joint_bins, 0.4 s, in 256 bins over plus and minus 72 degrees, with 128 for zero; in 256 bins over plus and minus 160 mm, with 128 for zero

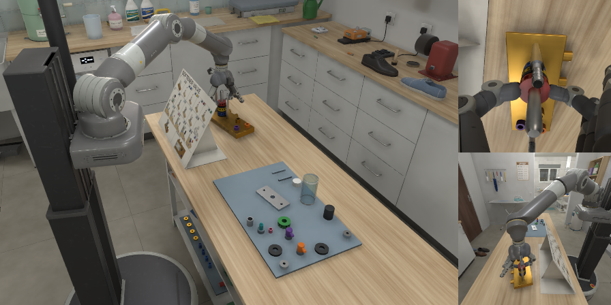R joints -57 70 -11 52 -7 69 0, 510 577 96, 0 0 -100, 89 46 0, 34, tips 0 -30 157, 30 108 170, 0 27 159, -30 102 174. Torso joints 880. Base. Camera 268 -1061 936, 14 81 -57, 99 -17 0

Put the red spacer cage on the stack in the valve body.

128 129 128 128 128 127 128 33 128 128 128 128 128 128 128 128 128 128 128 128 128 128 128 128
